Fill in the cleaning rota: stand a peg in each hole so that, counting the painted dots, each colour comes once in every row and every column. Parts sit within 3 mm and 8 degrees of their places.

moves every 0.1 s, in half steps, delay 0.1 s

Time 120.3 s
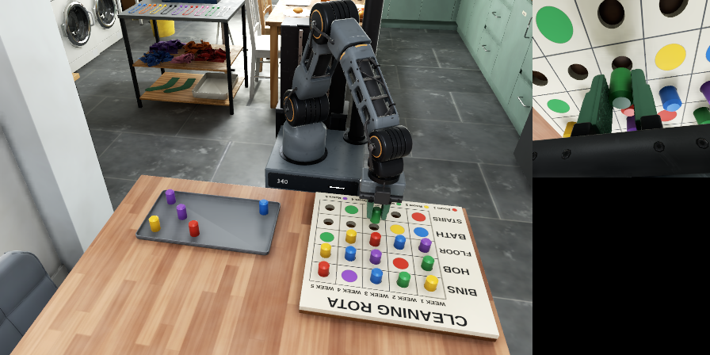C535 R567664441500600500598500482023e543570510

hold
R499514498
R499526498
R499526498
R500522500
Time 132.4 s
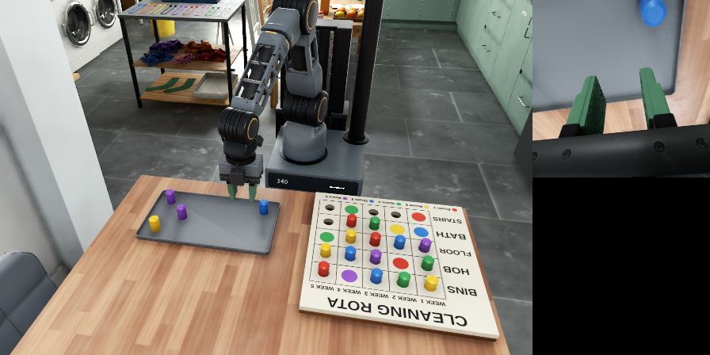C535 R483657453501600500598499482038e520566519

R390504513
R390510513
R393516512
R402520511
R427528510
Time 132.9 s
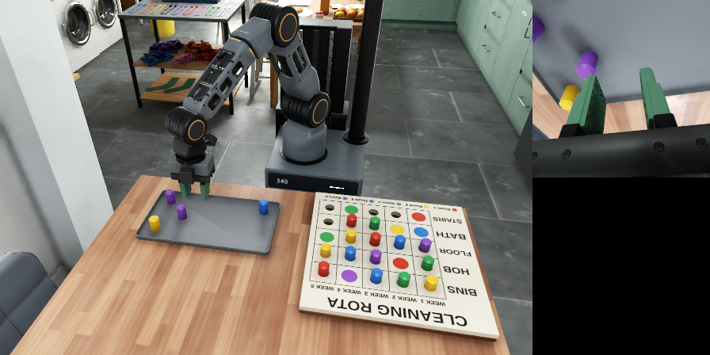C535 R454660457500600500598499482038e507571513

R453532507
R477522502501498502500
hold
R500500500500500500500
hold
R499504498
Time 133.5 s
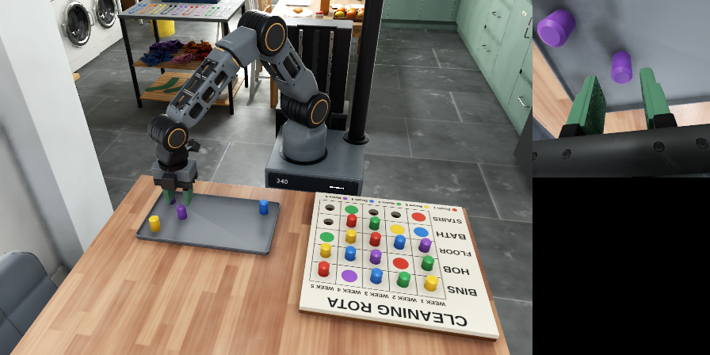C535 R445665459500600500598500482038e499576510

R499520498
R502536499
R502540499
R500534500
R501520502
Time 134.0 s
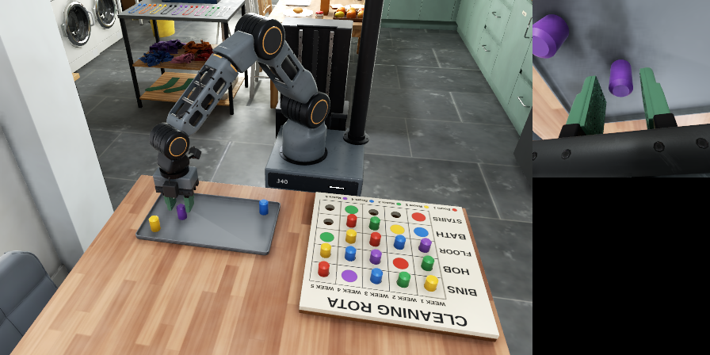C535 R445671458500600500598500482038e497578508

hold
hold
hold
R499500498500500500462
hold
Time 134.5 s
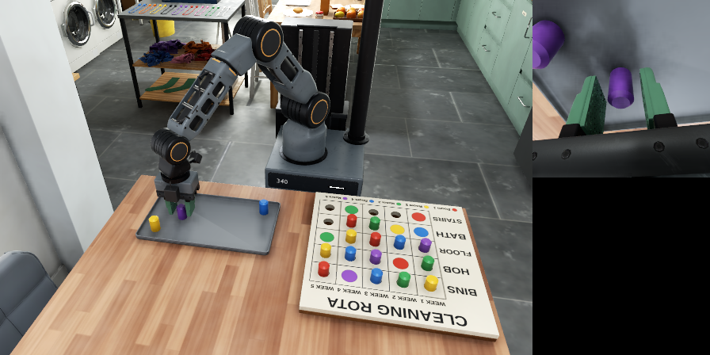C535 R445674458500600500598500482038e497579508

R500500500
hold
hold
hold
hold
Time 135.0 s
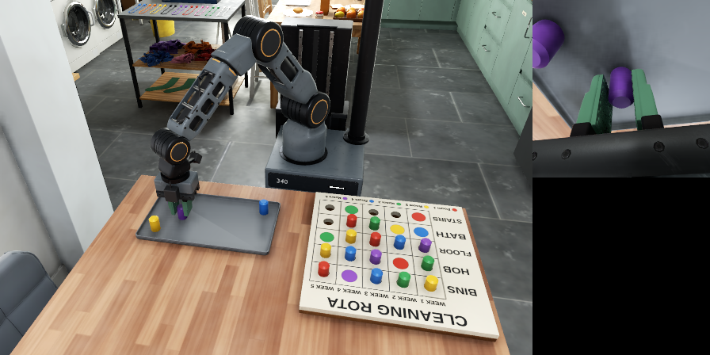C535 R445674458500600500598500482023e497579508

hold
R500496500
R500478500
R502456499
R518436498
R539430496
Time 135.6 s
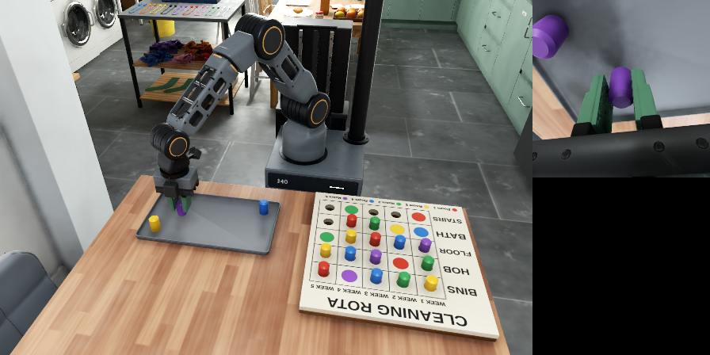C535 R445669458500600500598500482023e498577509

R566444493
R588466489
R598482487
R600492489
R600498489
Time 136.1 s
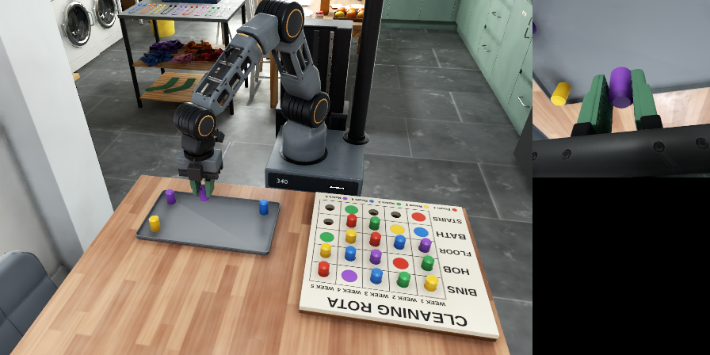C535 R464656456500600500598500482023e511569516

R600500489
R600500489
R600500489
R602500488
R602500488
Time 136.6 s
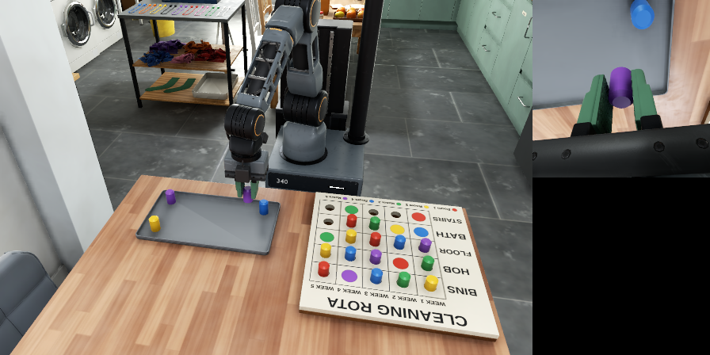C535 R495655452500600500598500482023e524565521

R600502489
R600502487
R600504487
R600508487
R596516488
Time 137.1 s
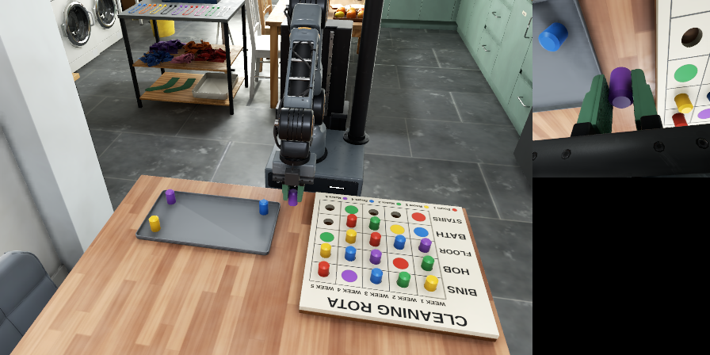C535 R520656449500600500598500482023e529565522

R588524489500502500500
R563532492
R534534494499500498500
R514524497
hold
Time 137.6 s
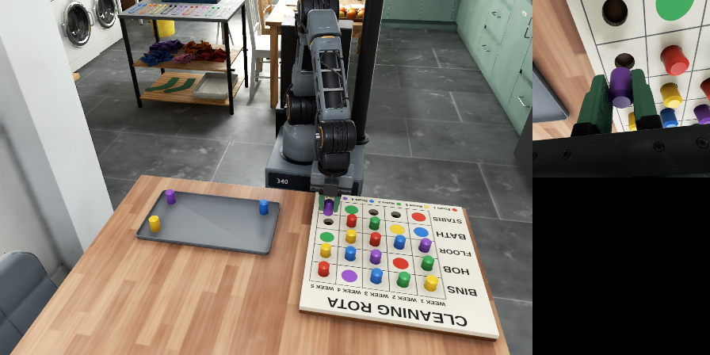C535 R539663447500600500598500482023e533566516

hold
hold
R498512501
R498524501
R499528498
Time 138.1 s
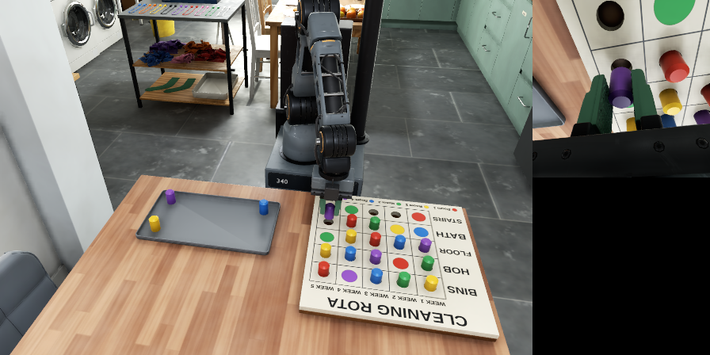C535 R540666447500600500598500482023e533567515

R500524500
R500520500
R500516500
hold
R500502500
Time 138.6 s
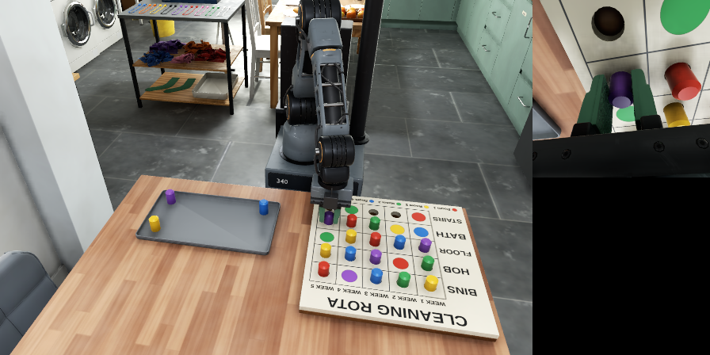C535 R540671447500600500598500482023e534568512

hold
hold
R500500500500500500515
hold
hold
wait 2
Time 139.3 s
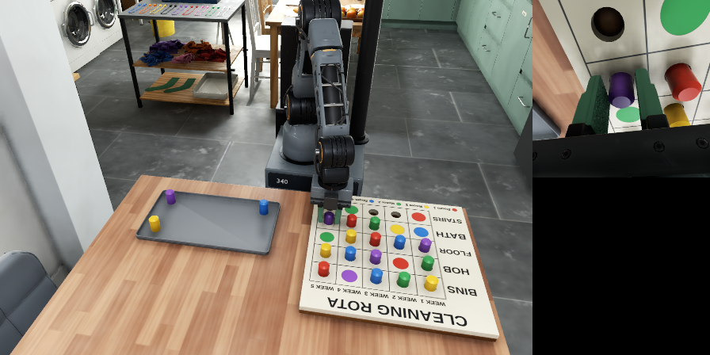C535 R540671447500600500598500482034e534568512

hold
R500488500
R500464500
R481446505
R447444513
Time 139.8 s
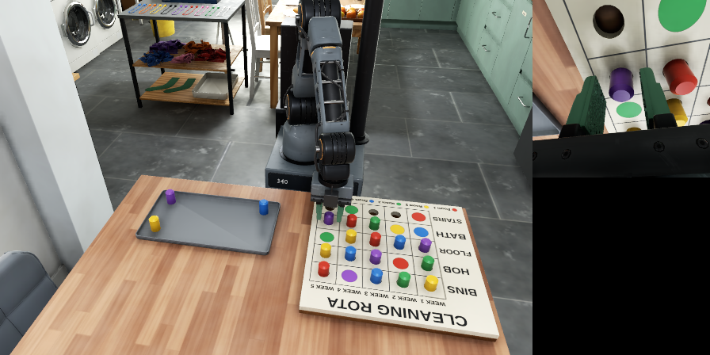C535 R540668447500600500598500482038e534567514

R418456520
R405474525
R397488527
R395496528
R395500526
